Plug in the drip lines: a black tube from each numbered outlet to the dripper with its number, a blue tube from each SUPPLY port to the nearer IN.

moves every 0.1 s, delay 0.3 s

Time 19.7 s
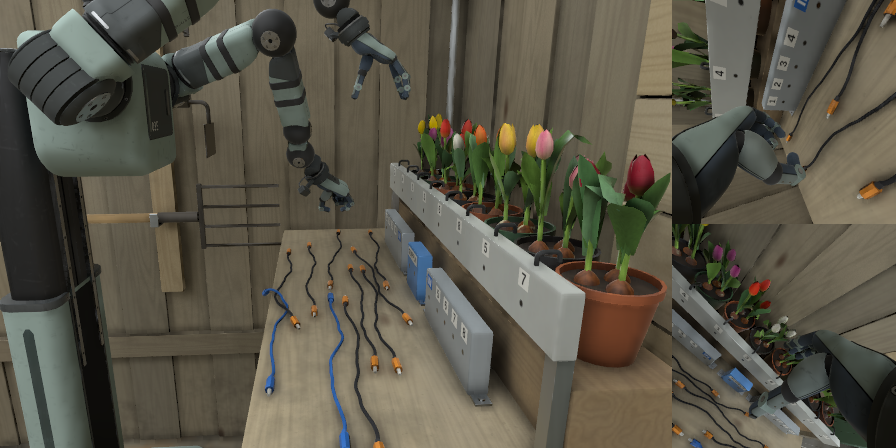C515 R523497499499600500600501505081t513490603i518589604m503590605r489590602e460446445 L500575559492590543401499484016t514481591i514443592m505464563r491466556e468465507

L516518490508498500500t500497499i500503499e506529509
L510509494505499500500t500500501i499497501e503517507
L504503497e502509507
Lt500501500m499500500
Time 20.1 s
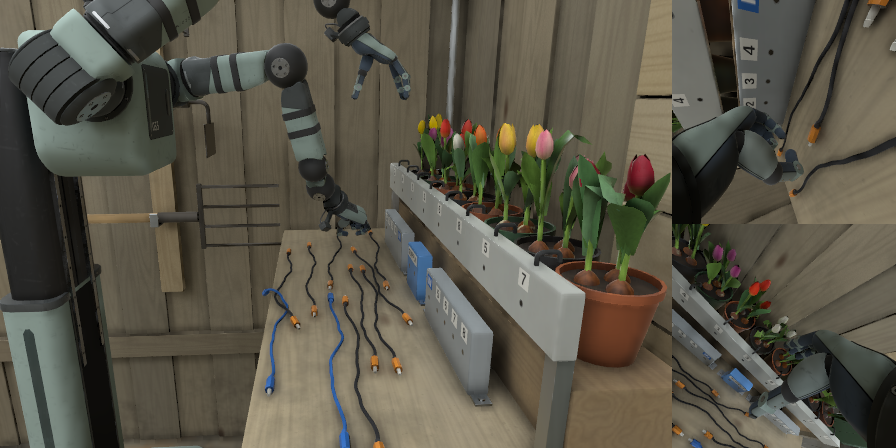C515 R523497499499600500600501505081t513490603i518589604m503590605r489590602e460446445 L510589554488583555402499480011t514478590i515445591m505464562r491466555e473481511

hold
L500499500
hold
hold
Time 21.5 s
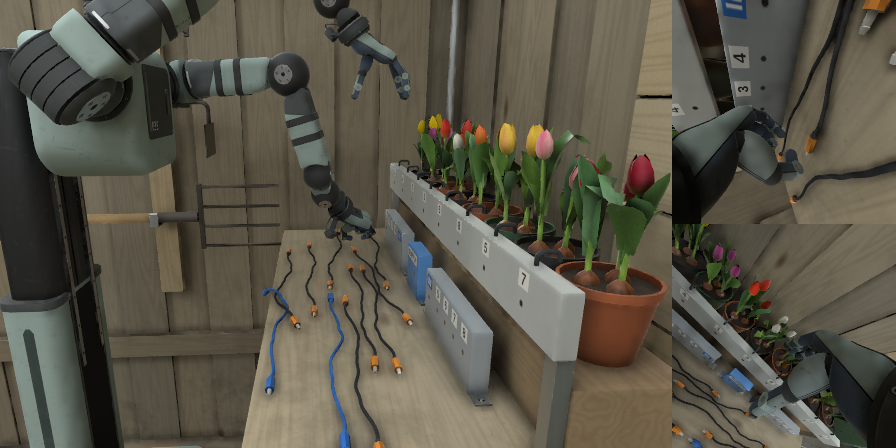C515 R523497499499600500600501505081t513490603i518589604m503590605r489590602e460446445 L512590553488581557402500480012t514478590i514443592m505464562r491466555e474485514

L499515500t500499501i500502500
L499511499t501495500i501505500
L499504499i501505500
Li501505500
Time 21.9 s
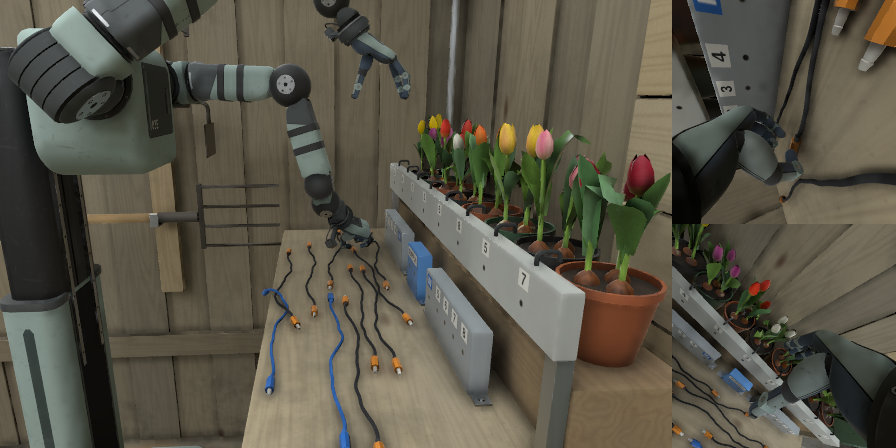C515 R523497499499600500600501505081t513490603i518589604m503590605r489590602e460445445 L511597553486581557403500477012t514478590i514443592m505464562r491466555e474490516

Li500505500
Lt500499500i500505500
Lt500499500i501505500
L498501499t500500499i501502498
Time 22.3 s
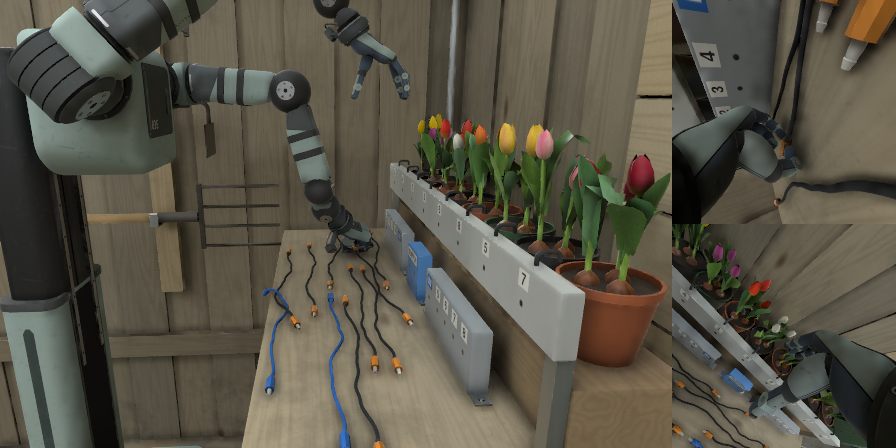C515 R523497499499600500600501505081t513490603i518589604m503590605r489590602e460445445 L511599553487581557403500477005t515473590i515448592m505464562r491466555e474493516

Lt500496497i501506496m500500498r500500498
Lt501491495i502509494m501500497
Lr500500498
Lt501490496i501510495m500500497r500500498
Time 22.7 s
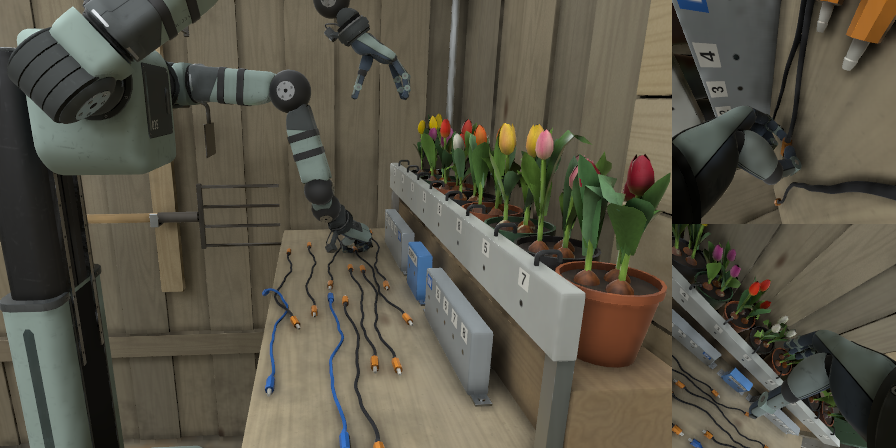C515 R523497499499600500600501505081t513490603i518589604m503590605r489590602e460445445 L511599553487581557403500477004t515473590i516450591m505464562r491466555e474493516

Lr500500498
Li502510496m500500497r500500498
Lr500500498
hold
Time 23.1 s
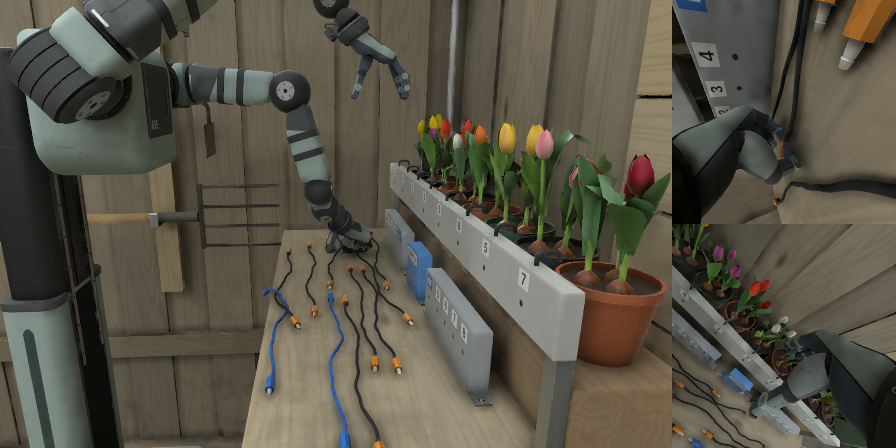C515 R523497499499600500600501505081t513490603i518589604m503590605r489590602e460445445 L511599552487581557403500477002t515472589i515451591m505464558r491466552e474494516

Lm500500497r500499498
L499499499t502486493i502514491r500499498
L498495499500501500500t504479487i504521485m500499499
L498490499500504500500t504477484i505522482m500499499r500499499
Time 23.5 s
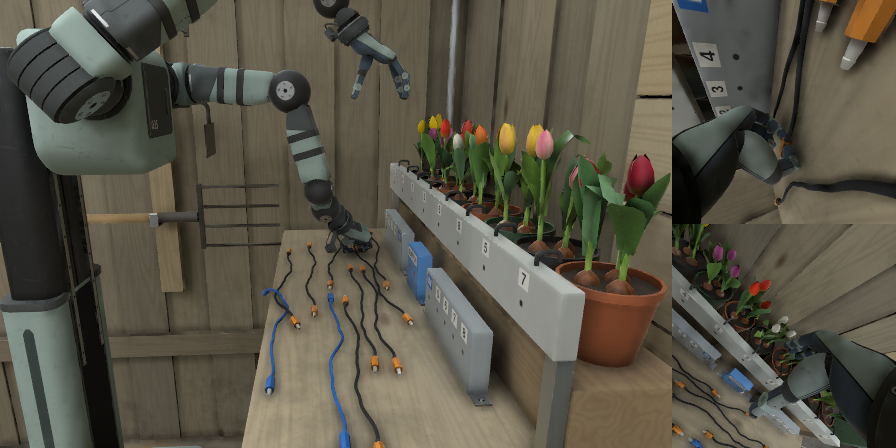C515 R523497499499600500600501505081t513490603i518589604m503590605r489590602e460445445 L511599553487581557403500477002t515472589i516451591m506464556r491466550e474494516

L498486499500509500500t503480488i504520486m500499499r500499498
L498485500499513500500t502484492i503516490m500499498
L497485500499516500500t502489495i503512493r500499498
L498485499499518500500t502489495r500499499
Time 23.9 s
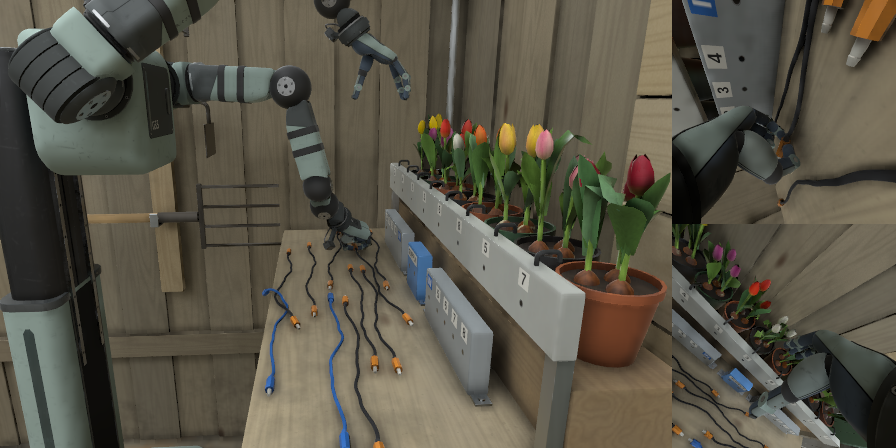C515 R523497499499600500600501505081t513490603i518589604m503590605r489590602e460445445 L511596552489581557402500481000t515470589i515452591m506463554r491464548e474491516

L498486498499519500500
L499487496499519500500
L499487494499519500500
L500487491498520501500
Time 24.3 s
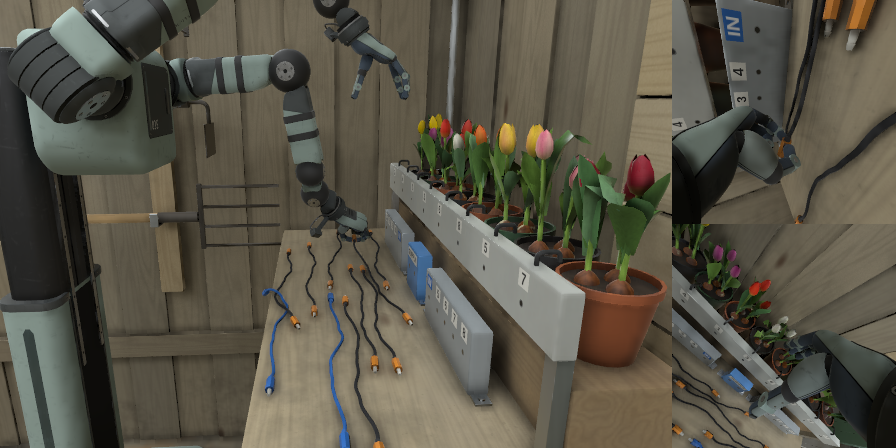C515 R523497499499600500600501505081t513490603i518589604m503590605r489590602e460445445 L511590552503582557400500506002t515471590i515452592m506462552r491463546e474483517

L500487489498520501500e497485504
L500486488499519501500t501486493i503514491m500500501r500501501e498488511
L501486486499519501500t501488494i502512492e498490508
L502487485498519501500t502487494i503513492
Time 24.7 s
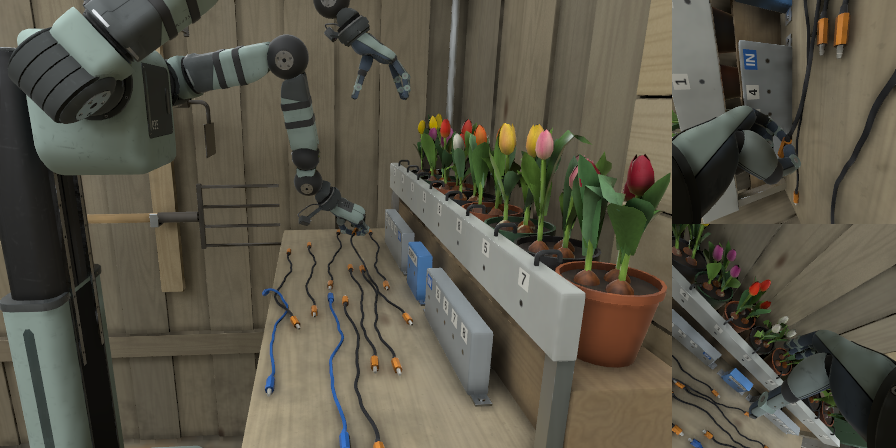C515 R523497499499600500600501505081t513490603i518589604m503590605r489590602e460445445 L512585549519583552406500534002t515471590i515452592m506462552r491463546e473476518

L502488484498520501500t502488494i502512492
L503487484499520501500t502487494i501513492
L504488485499520501500
L505490488498520501500t502488495i503512493
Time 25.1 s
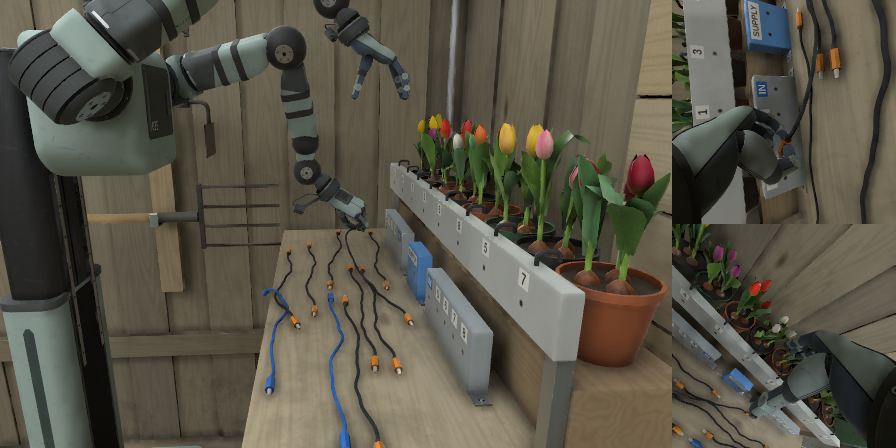C515 R523497499499600500600501505081t513490603i518589604m503590605r489590602e460446445 L513580544531585543419499559002t515471590i516452592m505462553r491464547e472471520

L505493491498520501500
L506495492499519501500t502488494
L507496494499519501500
L508497496499520501500
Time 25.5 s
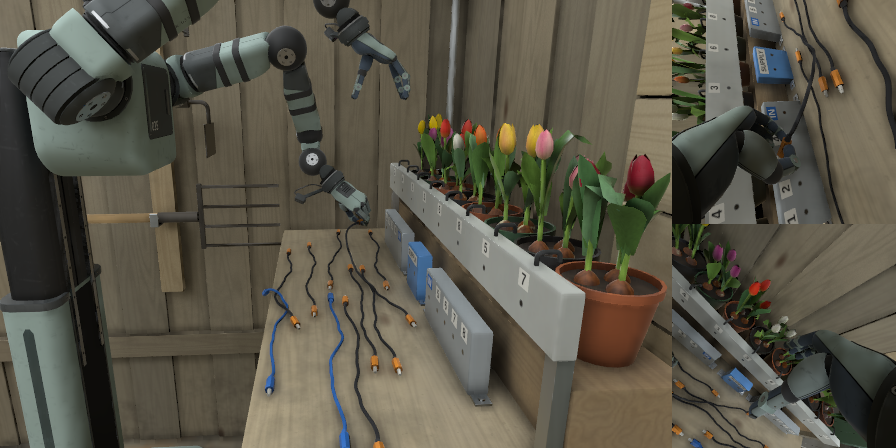C515 R523497499499600500600501505081t513490603i518589604m503590605r489590602e460446445 L516575538541586531440500580002t515471590i515452592m505462553r491464547e472471522

L508499498500519502500
L510501499500519502500
L512502500499518501500
L512502501499516501500
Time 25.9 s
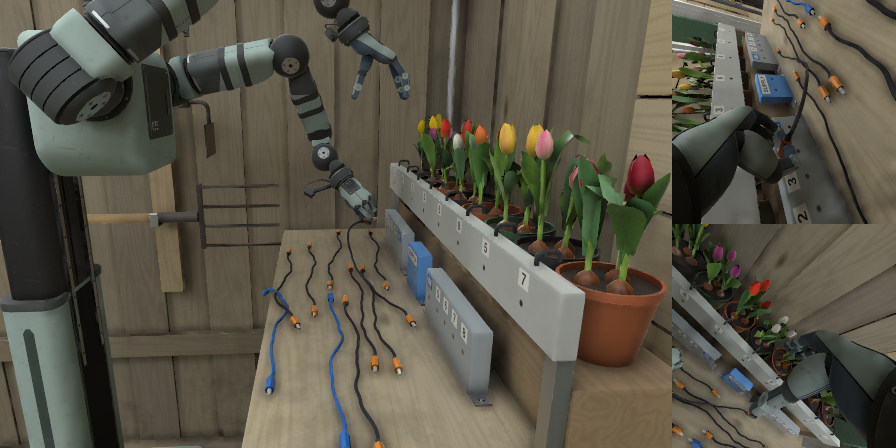C515 R523497499499600500600501505081t513490603i518589604m503590605r489590602e460446445 L520574536546587517465500594002t515471590i515452592m506462553r491464547e473474528

L509501501500512501500
L505500500500508501500
L502499499500504500500
hold
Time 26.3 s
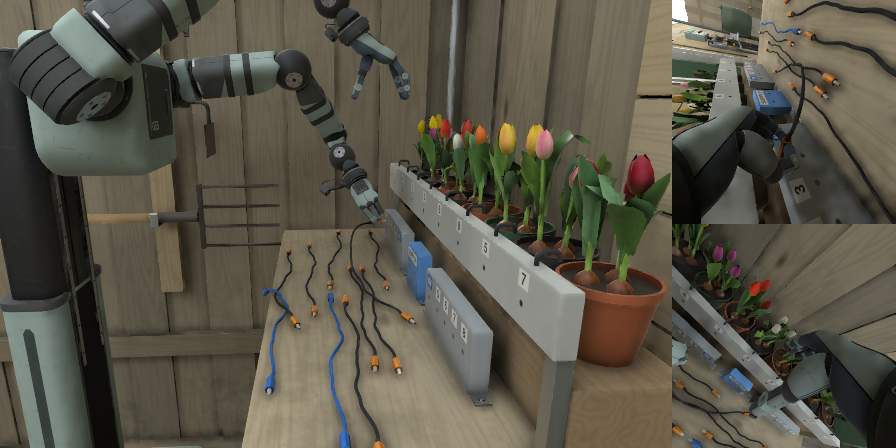C515 R523497499499600500600501505081t513490603i518589604m503590605r489590602e460446445 L525576536547588505489500599002t516471590i515452592m506462553r491464547e474481535

hold
hold
L500511497500501502500
L501522495500503503500
L502527494500504504500
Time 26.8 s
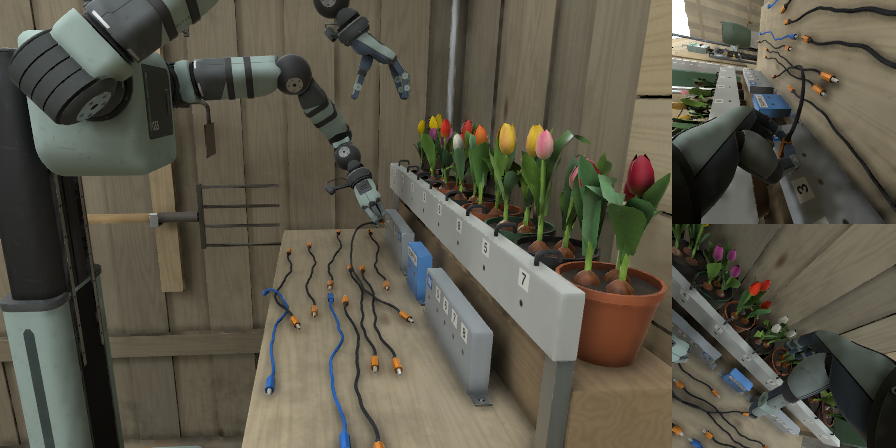C515 R523497499499600500600501505081t513490603i518589604m503590605r489590602e460445445 L526576536547588502495500600002t516471590i515452592m506462553r491464547e474484538

L503524495500503503500
L505515496500502502500
L507505497
L508500499
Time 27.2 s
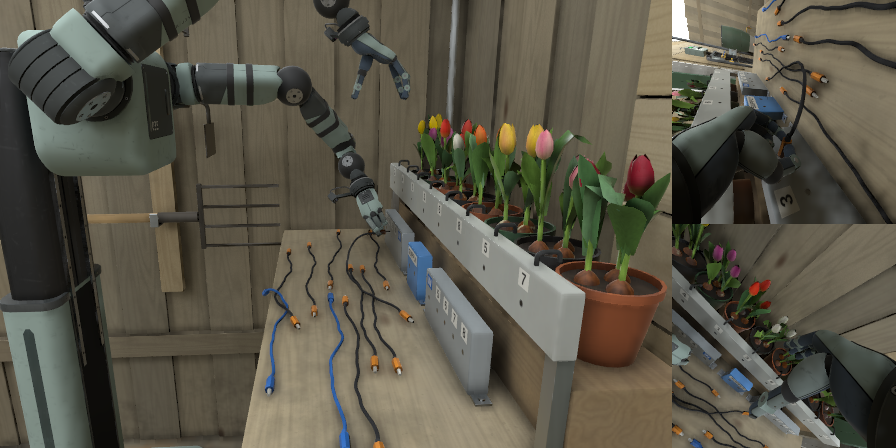C515 R523497499499600500600501505081t513490603i518589604m503590605r489590602e460446445 L527584535544590500498501600002t516471590i515452592m506462553r491464547e474491540

L507498500
L507498499
L508498499t500487494i503514491
L507498500t500484492i504516489
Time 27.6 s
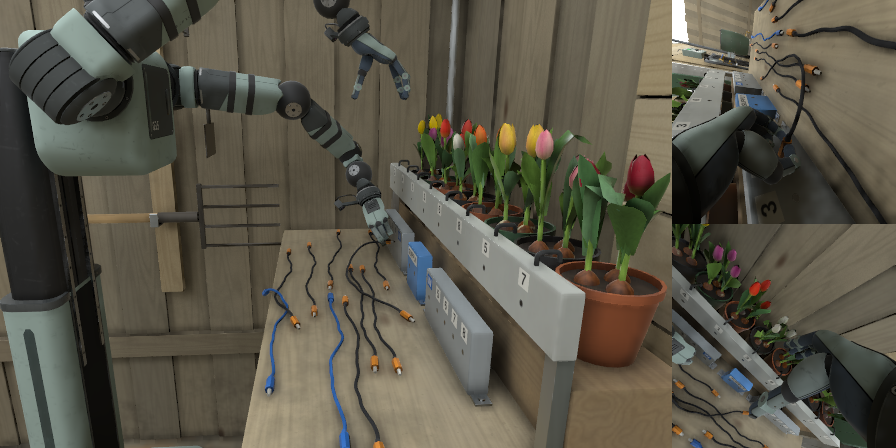C515 R523497499499600500600501505081t513490603i518589604m503590605r489590602e460445445 L530588534542591499500501600002t516472590i515452592m506462553r491464547e472498543

Lt500482490i504518487
Lt501480488i505520485
Lt501478486i505522482
Lt501476484i506523480
